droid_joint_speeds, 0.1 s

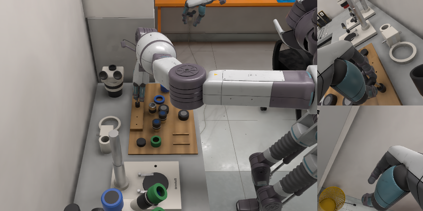R joints 125 121 -106 130 -118 48 -152, 441 -600 1053, 18 -3 -98, 97 -17 18, 15, tips 22 33 154, 23 83 155, 9 55 93. L joints 105 -4 -100 71 76 -114 166, 697 -156 949, 7 0 -100, 0 -100 0, 13, tips 22 -39 153, 33 -71 155, 9 -74 154. Torso joints 498. Base. Camera 618 868 1893, 0 -71 -70, -100 1 0

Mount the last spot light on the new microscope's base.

[0.00, 0.00, 0.00, 0.00, 0.00, 0.00, 0.00, 0.87, 0.000, 0.000, 0.000, 0.000, 0.000, 0.000, 0.000, 0.000, 0.000, 0.05, 0.01, 0.05, 0.04, 0.03, -0.06, 0.00, 1.00, 0.000, 0.000, 0.000, 0.000, 0.000, 0.000, 0.000, 0.000, 0.000, 0.000, 0.000, 0.000, 0.00]
